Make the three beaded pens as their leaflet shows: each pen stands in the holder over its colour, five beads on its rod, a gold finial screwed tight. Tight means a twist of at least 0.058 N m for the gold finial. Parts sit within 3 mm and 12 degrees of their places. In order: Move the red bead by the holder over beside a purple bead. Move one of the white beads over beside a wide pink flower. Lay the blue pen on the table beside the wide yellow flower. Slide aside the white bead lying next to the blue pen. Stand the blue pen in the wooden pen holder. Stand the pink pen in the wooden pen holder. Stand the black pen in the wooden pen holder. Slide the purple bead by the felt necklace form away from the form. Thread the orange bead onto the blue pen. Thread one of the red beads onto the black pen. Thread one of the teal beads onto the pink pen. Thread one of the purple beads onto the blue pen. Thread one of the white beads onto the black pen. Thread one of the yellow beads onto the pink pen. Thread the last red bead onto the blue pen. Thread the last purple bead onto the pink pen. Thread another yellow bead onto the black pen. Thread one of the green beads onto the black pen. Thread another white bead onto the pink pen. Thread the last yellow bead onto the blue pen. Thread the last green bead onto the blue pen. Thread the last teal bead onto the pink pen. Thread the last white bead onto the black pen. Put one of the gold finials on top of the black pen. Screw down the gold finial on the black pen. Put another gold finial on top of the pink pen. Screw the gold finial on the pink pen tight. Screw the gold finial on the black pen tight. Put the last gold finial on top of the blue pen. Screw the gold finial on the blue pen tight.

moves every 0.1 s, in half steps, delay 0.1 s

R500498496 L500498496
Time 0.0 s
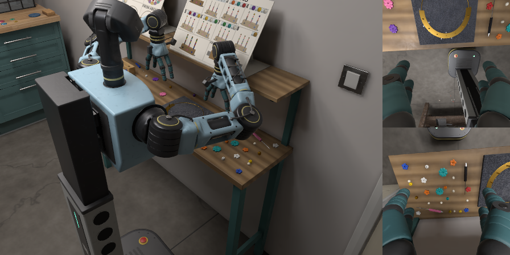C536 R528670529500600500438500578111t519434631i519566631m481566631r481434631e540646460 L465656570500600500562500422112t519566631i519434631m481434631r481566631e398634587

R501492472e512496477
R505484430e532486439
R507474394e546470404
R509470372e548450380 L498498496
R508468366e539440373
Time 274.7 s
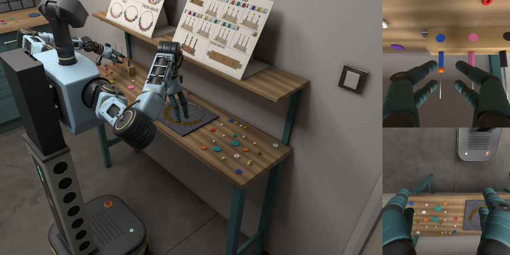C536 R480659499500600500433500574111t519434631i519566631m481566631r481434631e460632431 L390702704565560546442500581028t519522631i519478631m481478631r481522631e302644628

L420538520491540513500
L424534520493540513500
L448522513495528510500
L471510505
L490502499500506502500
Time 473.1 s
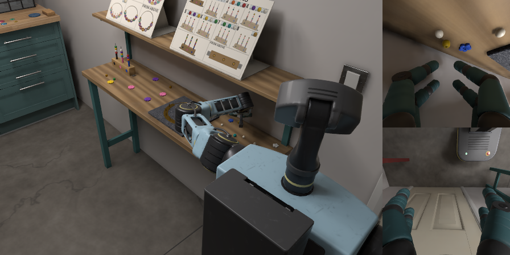C536 R652659346500600500431500573111t519434631i519566631m481566631r481434631e633632277 L557711575509567574401500512023t519519631i519481631m481481631r481519631e496659485

L500540500518502498500
L500534500512502497500
L500528502
L500520502
L500514502
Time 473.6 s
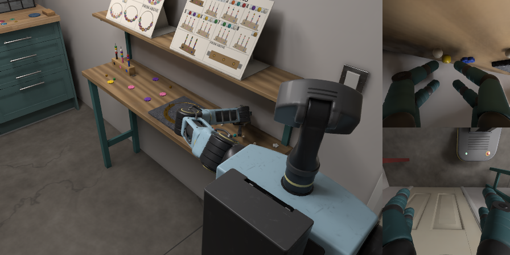C536 R652659346500600500431500573111t519434631i519566631m481566631r481434631e633632277 L558719575511559580401500513023t519519631i519481631m481481631r481519631e496663484

hold
hold
L498498498
Lt500496500i500505500m500504500r500495500
hold
Lt500495500i500505500r500495500
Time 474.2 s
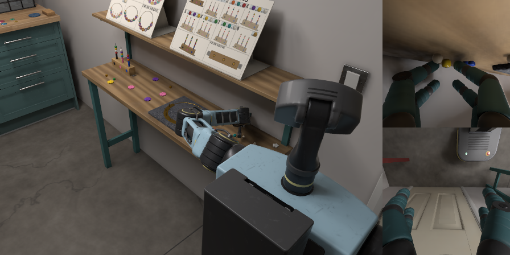C536 R652659346500600500431500573111t519434631i519566631m481566631r481434631e634632277 L558720576511559580401501513017t518517631i519483631m481483631r481516631e497664484

Lt500495500i500505500m500504500r500496500
Lm500504500r500497500
Lt500498499i500504498m500503499r500496498
Lt500496498i500509497m500506498r500492497
Lt500495497i500510495m500507497r500492496
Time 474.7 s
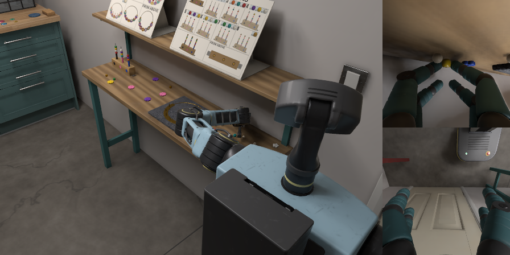C536 R652659346500600500431500573111t519434631i519566631m481566631r481434631e634632277 L558720576511559580401501513012t518514631i519486631m481487630r481512630e497664484

Lt500496499i500506498m500503499r500496499
Lt500497499i500504498m500499500r500500501
L500496498i500503499m500498501r500502501
L500486496502498500500
L501472492
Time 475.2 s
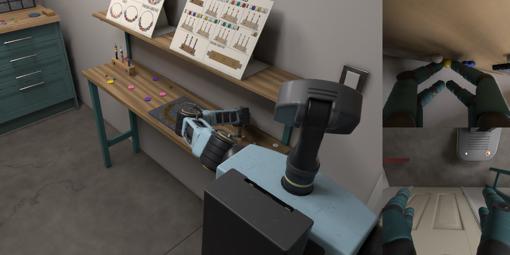C536 R652659346500600500431500573111t519434631i519566631m481566631r481434631e634632277 L558720576511559580401501513011t518514631i519487630m481490629r481508629e497664484

L500456476502502500500
L504442458500508500500
L509432433500514500500
L511424411500520500500
L515422395500524500500t500496499i500505499m500501500r500499500
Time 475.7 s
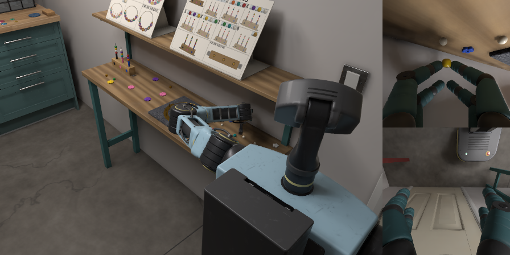C536 R652659346500600500431500573111t519434631i519566631m481566631r481434631e634632277 L559709566515558580402500518011t518514631i519487631m481490629r481508629e488658482

L516420387500526500500i500506498m500502499r500498499
L518420385500526500500t500495499i500507498m500503499r500497499
L518420383500528500500t500494498i500508497m500503499r500497499
L518420383498528502500r500497499
L518420381498528502500i500508497m500502499
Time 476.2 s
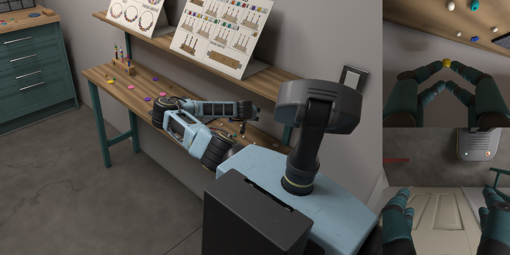C536 R652659346500600500431500573111t519434631i519566631m481566631r481434631e634632277 L563692543529557576407500536010t518513631i519487631m481492629r481506628e476647475

L518420381498528500500e458462461
L516424387500526500500
L512446419500520500500
hold
hold
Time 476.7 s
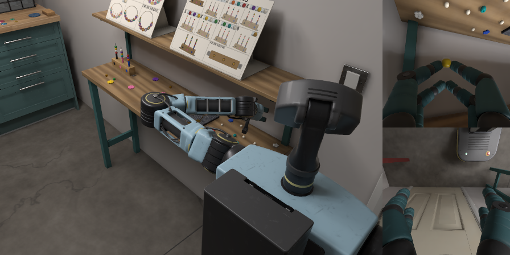C536 R652659346500600500431500573111t519434631i519566631m481566631r481434631e634632277 L566679523541558571413499550010t518513631i519487631m481492629r481506628e469641469

L500498496t500496499i500507498m500501500r500499500
L498498498t500497499i500505499m500498501r500501501
hold
B500501500
B500504500
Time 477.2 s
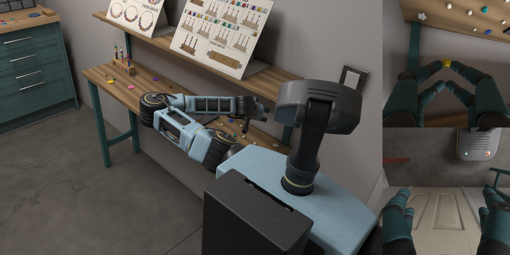C536 R652659346500600500431500573111t519434631i519566631m481566631r481434631e634632277 L566679523541558570414500551010t518513631i519487631m481490629r481507629e469640468

B499509500
B499514500
B498518500
B498523500
B498528500
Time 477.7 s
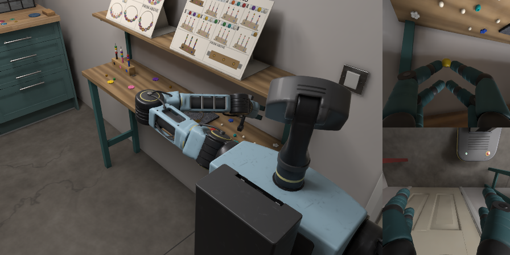C536 R648660350499600500431500573111t519434631i519566631m481566631r481434631e630632281 L561679527541558570414500551010t518513631i519487631m481490629r481507629e465640472

B498532500
B497536500
B496540500
B496544500
B496547500
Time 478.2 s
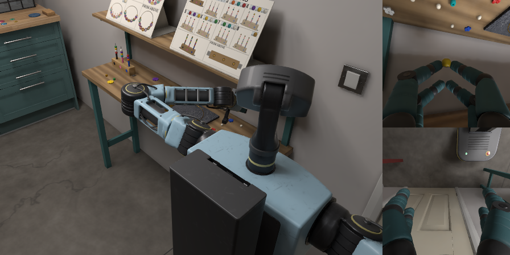C536 R633660363499600500431499573111t519434631i519566631m481566631r481434631e616632293 L547679540541558570414500551010t518513631i519487631m481490629r481507629e452640484

B496551499
B495555499
B495558500
B495560500
B495563500
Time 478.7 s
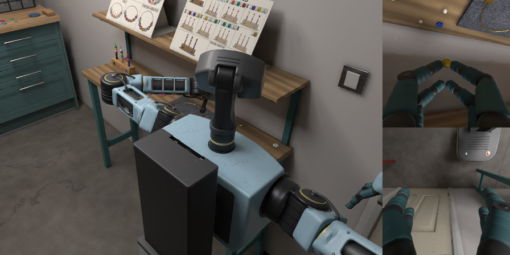C536 R612659382500600500432500573111t519434631i519566631m481566631r481434631e595632311 L526679559541558570414500551010t518513631i519487631m481490629r481507629e431640503

B494565500
L498500500 B494567500
B494569500
B494571500
B494572500
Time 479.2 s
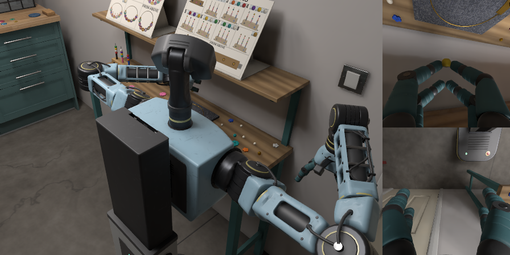C536 R582659408500600500432500573111t519434631i519566631m481566631r481434631e563632340 L496679586541558570414500551010t518513631i519487631m481490629r481507629e399640531

B494573500
B494573499
B494573499
B494573500
B494573500
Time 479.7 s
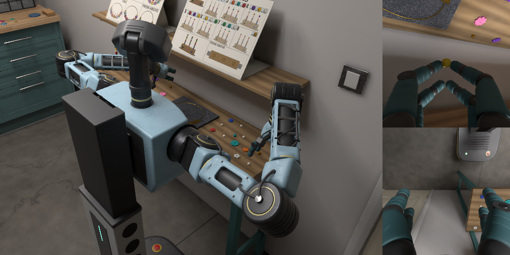C536 R552659435500600500432500573111t519434631i519566631m481566631r481434631e534632366 L467679612541558570414500551010t518513631i519487631m481490629r481507629e369640558

B494572500
B494571500
B494570500
B494569500
B494567500
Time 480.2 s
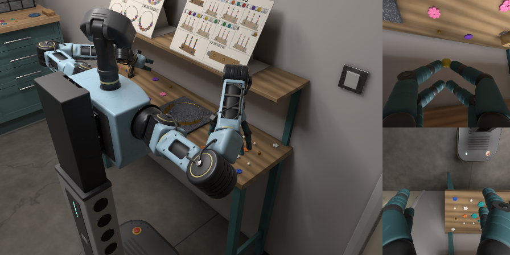C536 R527659458500600500432500573111t519434631i519566631m481566631r481434631e511632387 L441679635541558570414500551010t518513631i519487631m481490629r481507629e347640578

B494564500
B495562499
B495559499
B495556500
B496553500
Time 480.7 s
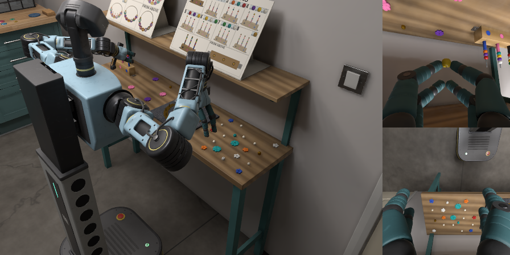C536 R501659480500600500432500573111t519434631i519566631m481566631r481434631e485632410 L416679658542558570414500551010t518513631i519487631m481490629r481507629e321640601

B496550500
B496546500
B496542500
B497538500
B497534500
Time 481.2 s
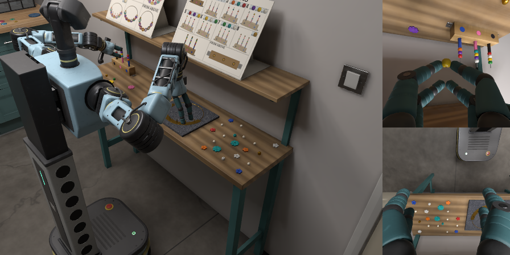C536 R481659498500600500432500573111t519434631i519566631m481566631r481434631e463632430 L396679676542558570414500551010t518513631i519487631m481490629r481507629e299640622

B498530500
B498525500
B498521500
B498516500
B499512500
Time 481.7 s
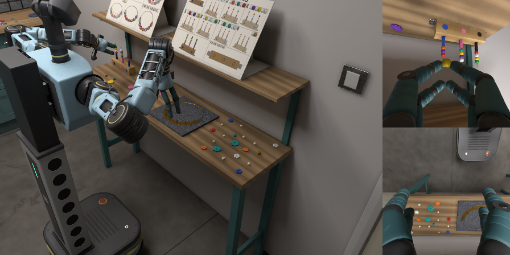C536 R472659507500600500432500573111t519434631i519566631m481566631r481434631e454632437 L387679684542558570414500551010t518513631i519487631m481490629r481507629e290640629

B500507500
hold
hold
hold
hold
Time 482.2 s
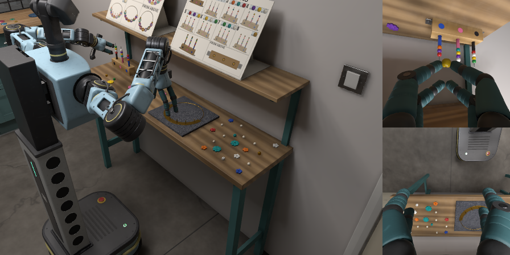C536 R471659508500600500432500573111t519434631i519566631m481566631r481434631e452632440 L385679686541558570414500551010t518513631i519487631m481490629r481507629e288640632

hold
Lt500497499i500506497
hold
hold
L532498523
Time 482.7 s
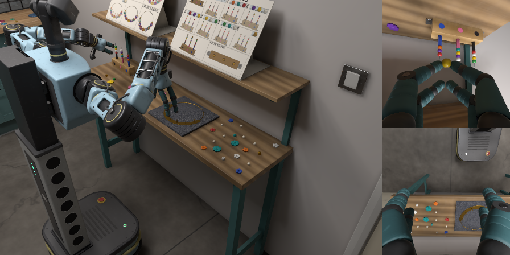C536 R471659508500600500432500573111t519434631i519566631m481566631r481434631e452632440 L385679686541558570414500551010t518513631i519487631m481490629r481507629e288640631

L565498551500502500500
L593500572
L604500581
L606500579500502498500
L599498574t500496498i500506498m500501499r500499499
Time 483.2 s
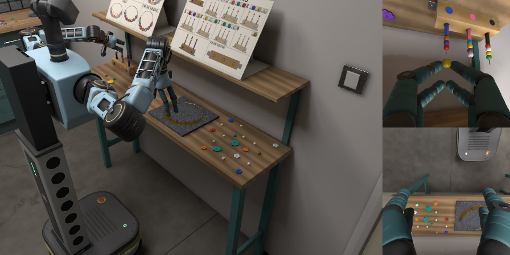C536 R471659508500600500432500573111t519434631i519566631m481566631r481434631e452632440 L402679700542559569415500552010t518513631i519487630m481490630r481507629e305651644

L571498550t500495498i500507498m500502499r500498499
L538498526i500508497m500503499r500497499
L513496507t500495498i500509497m500503499
Lt500495499i500507498m500501500r500499500
Lt500497499i500505498m500499500r500501500
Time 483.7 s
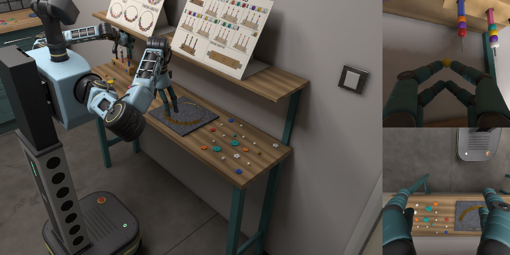C536 R471659508500600500432500573111t519434631i519566631m481566631r481434631e451632440 L411679706543558569415500552010t518513631i519488631m481492629r481506629e314656648

hold
L496500502500508500500r500501500
L491502505500520500500
L485502509500530500500
L481504510500536500500
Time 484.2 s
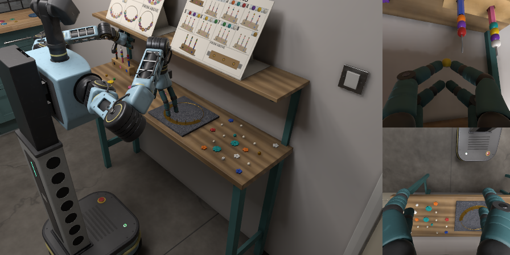C536 R471659508499600500432500573111t519434631i519566631m481566631r481434631e451632440 L411679707548558565420500559010t518513631i519488631m481491629r481507629e312655647

L479504510500538500500
L481504510500538500500
L481502510500538500500
L481502508500536498500
L483502508500530498500
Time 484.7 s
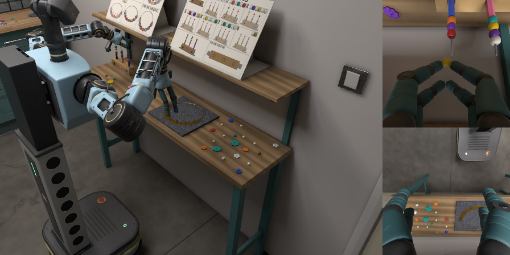C536 R471659508500600500432500573111t519434631i519566631m481566631r481434631e452632440 L407681708564559550438500579010t518513631i519488630m481491629r481507629e305652645

L489500505
hold
hold
hold
hold
L498500498
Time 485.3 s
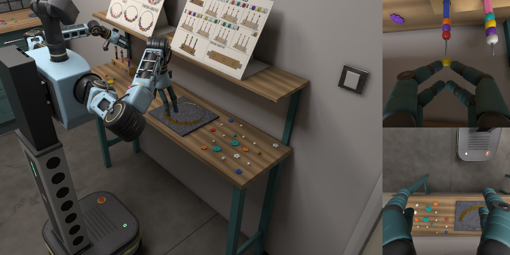C536 R471659508500600500432500573111t519434631i519566631m481566631r481434631e452632440 L406681709568558545445500583010t518513631i519488630m481491629r481507629e304652644

L498504496
L496506496
L498506496
L498504498
hold
hold
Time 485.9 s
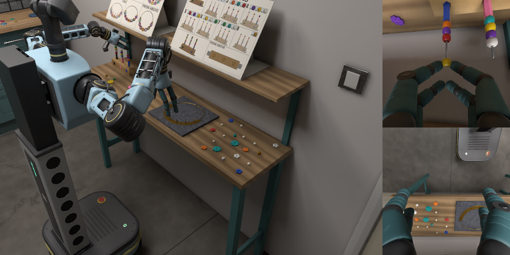C536 R471659508500600500432500573111t519434631i519566631m481566631r481434631e452632440 L406682709568558545445500583010t518513631i519488630m481491629r481507629e304652644

hold
L498516498
L498530498
L500538498
L500534498
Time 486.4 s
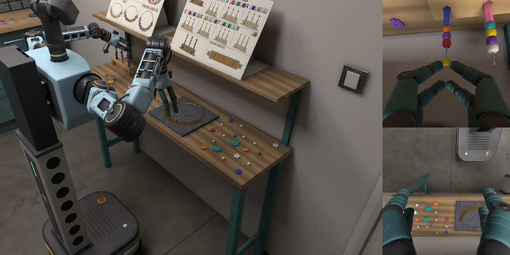C536 R471659508500600500432500573111t519434631i519566631m481566631r481434631e452632440 L406686709568558545445500583010t518513631i519488630m481491629r481507629e304652644

L498524498
Li500503499
Lt500499500i500501500
Lt500501500i500499500m500499500r500501500
Lt500504500i500497500m500496500r500504500
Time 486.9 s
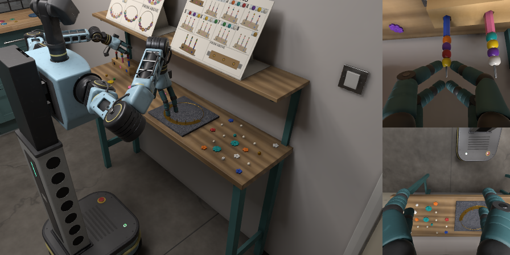C536 R471659508500600500432500573111t519434631i519566631m481566631r481434631e452632440 L406689709568558545445500583011t518514631i519487631m481491629r481507629e304653644

Lt500505500i500495500m500494500r500506500
Lt500505500i500494500m500493501r500509501
Li500496500m500494502r500508502
Lm500495502r500507502
L496498496
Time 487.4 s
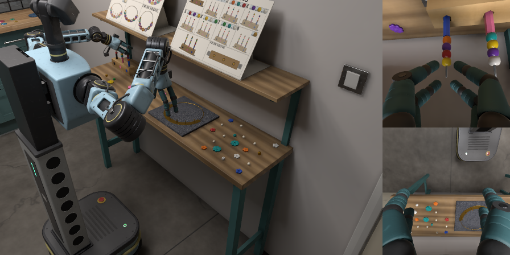C536 R471659508500600500432500573111t519434631i519566631m481566631r481434631e452632440 L406689709568558545445500583022t518519631i519481631m481483630r481516630e304653644

L479496486
L458494474t500502500i500497500m500496500r500504500
L438496474500500502500m500497500
L427500483498498504500
L415510503497498506500
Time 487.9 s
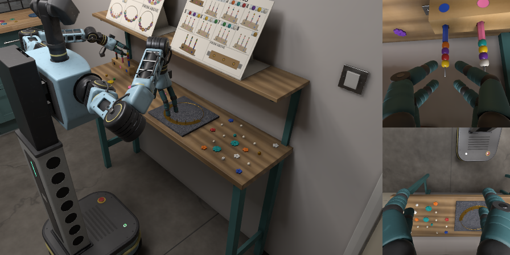C536 R471659508500600500432500573111t519434631i519566631m481566631r481434631e452632440 L399688706568558545444500583027t518521631i519479631m481479631r481521631e299649641

L407518523495496506500
L397524540495494508500
L392530549493492507500
L388530555493492507500
L388532557493492507500
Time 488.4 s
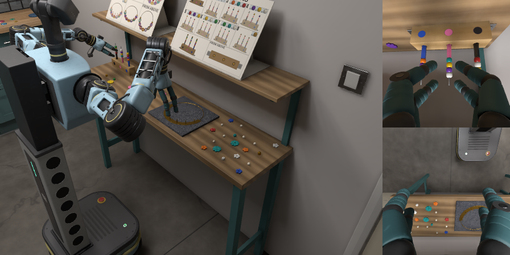C536 R471659508500600500432500573111t519434631i519566631m481566631r481434631e452632440 L380693712563563546441500581028t518522631i519478631m481478631r481522631e291643635

L388532557493492509500
L390532557495492510500
L390532557495492510500
L388532557495492510500
L388532557493490509500
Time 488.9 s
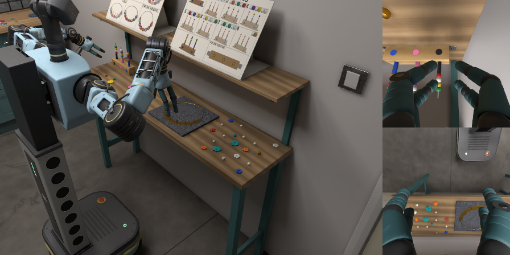C536 R471659508500600500432500573111t519434631i519566631m481566631r481434631e452632440 L357700724557568546437501578028t518522631i519478631m481478631r481522631e290642634

L390532557493490509500
L390532557493490509500
L396530554495492508500
L424522538497494506500
hold
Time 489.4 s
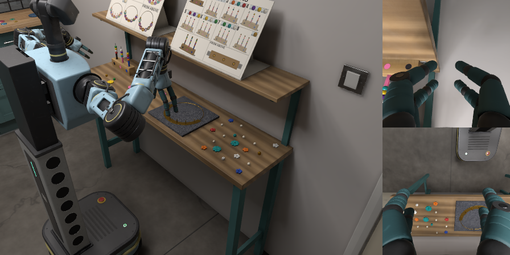C536 R470659508500600500432500573111t519434631i519566631m481566631r481434631e452632440 L333708737550574545433501574028t518522631i519478631m481478631r481522631e295648638

hold
hold
hold
hold
B500497500
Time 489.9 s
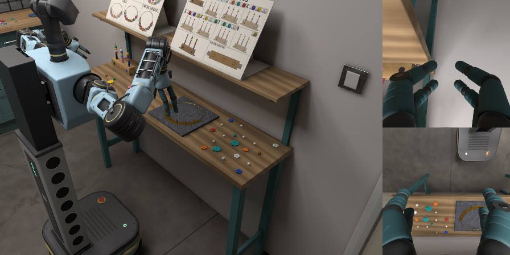C536 R471659508500600500432500573111t519434631i519566631m481566631r481434631e452632440 L331708738549574545432500573028t518522631i519478631m481478631r481522631e296649639

B500489500
B500478499
B501466499
B501455499
B501446498
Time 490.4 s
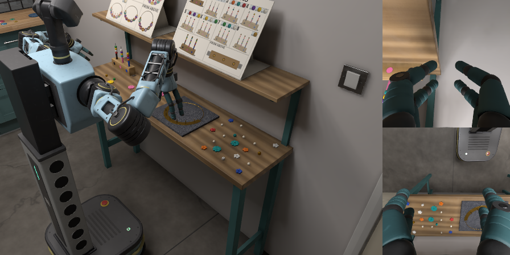C536 R478659501500600500432500573111t519434631i519566631m481566631r481434631e457632433 L339709730549574545432500573028t518522631i519478631m481478631r481522631e302648633

B501440498
B501436498
B501434498
B501435498
B501437498
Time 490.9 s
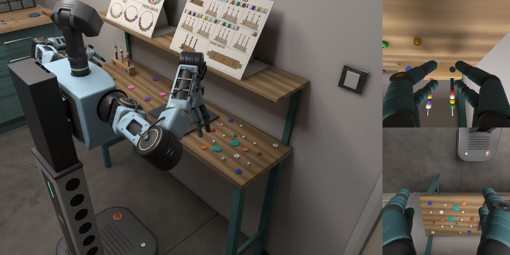C536 R501659475500600500433500574111t519434631i519566631m481566631r481434631e479632410 L364708706550574545433500574028t518522631i519478631m481478631r481522631e325649610

B501442498
B501450499
B500459499
B500469499
B500481499
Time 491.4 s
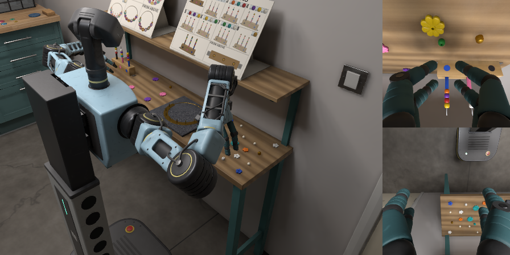C536 R520660454499600500433499574111t519434631i519566631m481566631r481434631e499632388 L384708686550574545433500574028t518522631i519478631m481478631r481522631e346649589

hold
hold
hold
hold
hold
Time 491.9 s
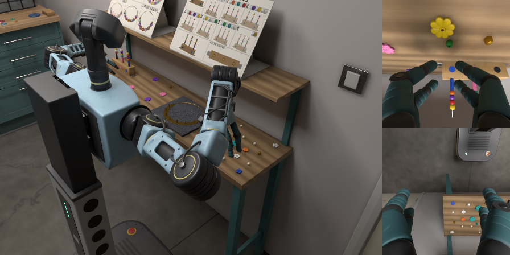C536 R521659453500600500433500574111t519434631i519566631m481566631r481434631e502632384 L386709685550574545433500574028t518522631i519478631m481478631r481522631e349649586

hold
hold
hold
L500502500502500498500
L500516500509500489500
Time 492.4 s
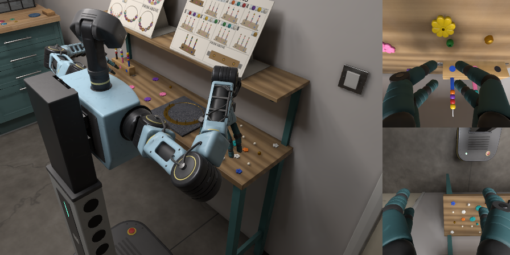C536 R522659453500600500433500574111t519434631i519566631m481566631r481434631e502632384 L386708684550574545433500574028t518522631i519478631m481478631r481522631e349649586

L498532504518500478500
L493544505523500472500
L491546507525498474500
L493540507520498480500
L495534506514498485500
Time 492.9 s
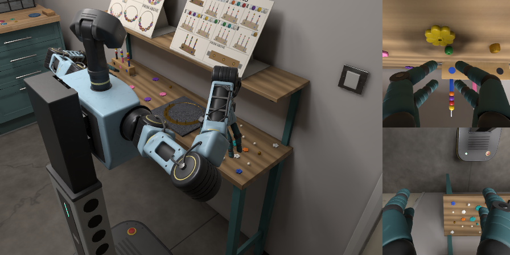C536 R522659453500600500433500574111t519434631i519566631m481566631r481434631e502632384 L386716686561559554433501575028t518522631i519478631m481478631r481522631e350652587

L498526504
L502522502504500496500
hold
hold
hold
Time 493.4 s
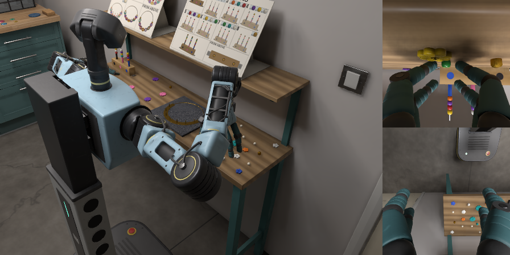C536 R522659453500600500433500574111t519434631i519566631m481566631r481434631e502632384 L386720687563554556433501575028t518522631i519478631m481478631r481522631e352656588

hold
Lt500495500i500510500m500505500r500490500
hold
Lt500495500i500505500m500505500r500495500
Lt500495500i500504500m500505500r500496500
Lt500495500m500505500
Lt500499499m500502499r500498499
